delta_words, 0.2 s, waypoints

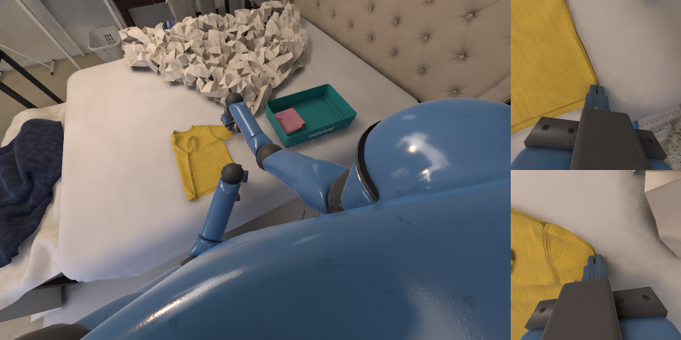R -141 710 651, -23 95 22, 81 7 58, 2. L -80 710 352, -2 91 42, 99 7 -11, 2. Base. Camera 735, 0 88 48, 100 0 0

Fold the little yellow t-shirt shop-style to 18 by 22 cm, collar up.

R left 10 up 20 near 5 tipaway 0 close 2 L left 4 up 6 ccw 1 tipright 2 open 2 B499499500
